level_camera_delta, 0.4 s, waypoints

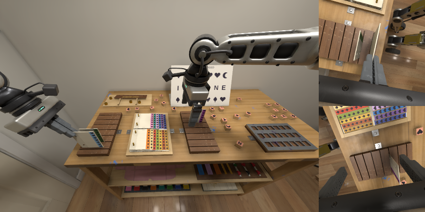R 107 273 291, 0 100 1, -2 -1 100, 110. L -294 296 212, 41 91 1, 3 0 -100, 1. Base. Head -2 40. Camera 431, 0 65 76, 100 0 0

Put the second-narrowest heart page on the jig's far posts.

R460500490527500500500 L540420510500500500499 B500500500
